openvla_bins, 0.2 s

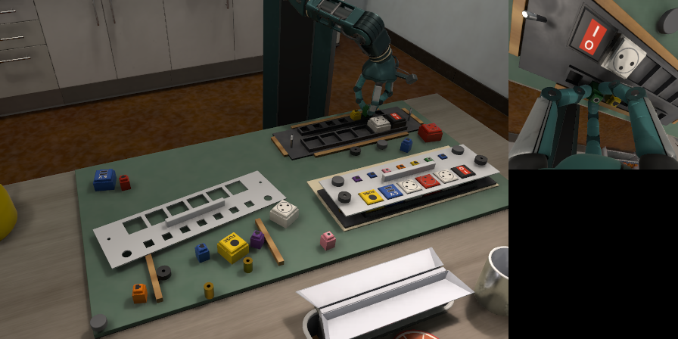R 332 -177 1304, -8 81 58, -93 15 -34, 16, tips 0 -11 148, 16 9 151, -16 9 151. Base. Camera 1457, -1 -79 -61

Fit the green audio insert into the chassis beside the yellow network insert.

127 134 133 128 128 128 1 128 128 128 128 128 128 128 128 128 128 128 128
